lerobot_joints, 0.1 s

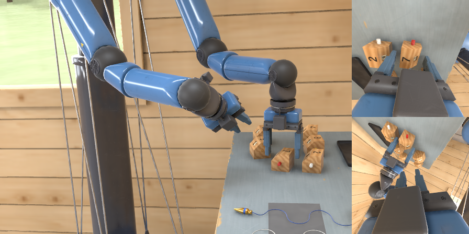R joints -8 34 55 58 -95 40, 575 43 160, -22 82 -53, -58 -54 -61, 26. L joints -3 26 67 0 -93 -58, 587 187 47, -1 0 -100, -87 -49 0, 74. Torso joints 739. Camera 1561 -844 557, -79 55 -27, 58 81 -6
{"right_j1.pos": -7.9, "right_j2.pos": 33.5, "right_j3.pos": 55.3, "right_j4.pos": 57.9, "right_j5.pos": -95.1, "right_j6.pos": 39.6, "right_grip.pos": 28, "left_j1.pos": -3.3, "left_j2.pos": 25.7, "left_j3.pos": 67.1, "left_j4.pos": -0.1, "left_j5.pos": -93.2, "left_j6.pos": -57.6, "left_grip.pos": 79, "t1.pos": 739.0}

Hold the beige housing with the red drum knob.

{"right_j1.pos": -7.9, "right_j2.pos": 33.5, "right_j3.pos": 55.4, "right_j4.pos": 58.0, "right_j5.pos": -95.2, "right_j6.pos": 39.6, "right_grip.pos": 28, "left_j1.pos": -3.3, "left_j2.pos": 25.8, "left_j3.pos": 64.2, "left_j4.pos": -0.2, "left_j5.pos": -90.2, "left_j6.pos": -57.6, "left_grip.pos": 75, "t1.pos": 739.0}
